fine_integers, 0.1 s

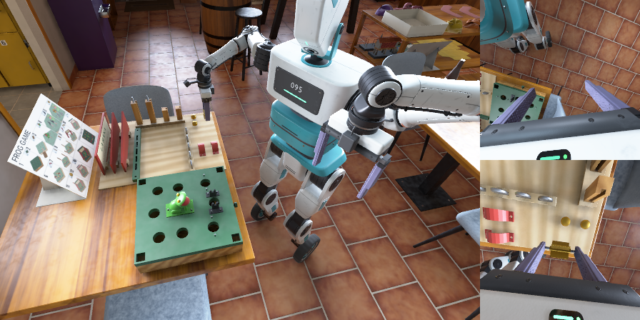R 183 -506 80, 0 -1 -100, -46 -89 1, 75. L 319 304 419, 0 0 -100, 0 100 0, 128. Base. Camera 807 465 939, -46 -51 -73, -76 65 2
18305,-50588,7993,30456,-7410,62,7523,31881,30368,41872,8,31407,8,12800,0,0,0

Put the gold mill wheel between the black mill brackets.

21048,-46440,9693,30498,-7405,45,6523,31902,30365,41844,7,31410,-1,12800,-1,0,1
